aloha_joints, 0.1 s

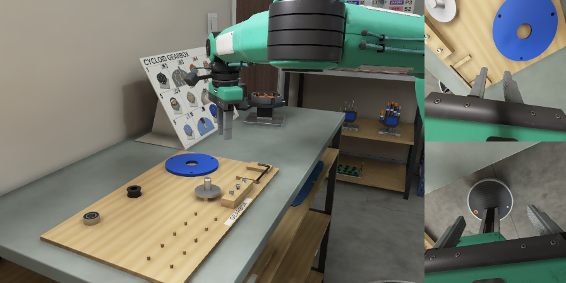R joints 142 42 -100 125 -44 89 -100, 347 -138 377, 0 1 -100, 0 -100 -1, 110. L joints 110 71 -116 112 -86 82 -83, 509 408 111, 0 0 -100, 85 -52 0, 28. Torso joints 619. Base. Camera -23 1126 403, 59 -74 -33, -78 -62 0
[1.928, 1.244, -2.018, 1.955, -1.503, 1.427, -1.441, 0.26, 2.479, 0.732, -1.741, 2.185, -0.768, 1.560, -1.748, 1.00, 0.619, 0.000, 0.000, 0.000]

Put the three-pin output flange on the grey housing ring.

[1.929, 1.361, -2.009, 1.951, -1.529, 1.462, -1.543, 0.26, 2.479, 0.732, -1.741, 2.185, -0.769, 1.560, -1.748, 1.00, 0.619, 0.000, 0.000, 0.000]
